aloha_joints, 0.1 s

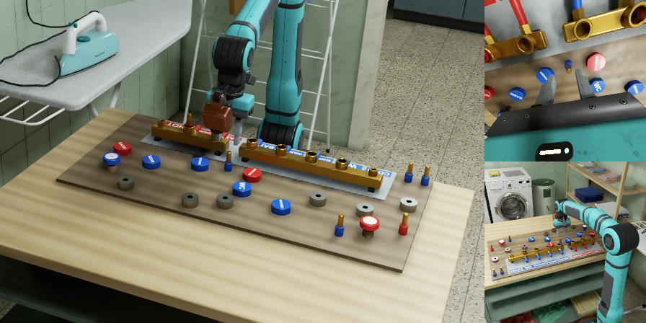R joints -13 1 103 0 76 4, 643 132 103, 0 -1 -100, -16 99 -1, 38. Base. Camera 2171 1006 1004, -77 -42 -48, -50 86 6
[-0.226, 0.010, 1.799, -0.007, 1.331, 0.064, 0.35, 0.000, 0.000, 0.000]

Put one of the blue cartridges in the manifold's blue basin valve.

[-0.235, 0.017, 1.796, -0.002, 1.324, 0.073, 0.35, 0.000, 0.000, 0.000]
